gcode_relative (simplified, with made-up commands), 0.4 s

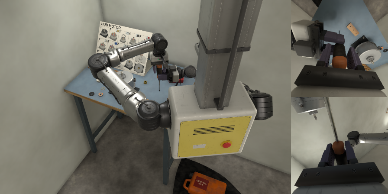R 450 143 1008, -2 100 0, -100 -2 0, 31. L 449 145 1049, -2 0 -100, -3 100 0, 43. Base. Camera -668 272 1922, 72 -3 -69, -8 -100 -4

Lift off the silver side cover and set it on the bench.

T1 G91 G1 X0.0 Y0.0 Z0.0 A0.0 B0.0 C0.0 S25.0
T2 G91 G1 X0.6 Y-0.7 Z4.0 A0.0 B0.0 C0.0 S47.9
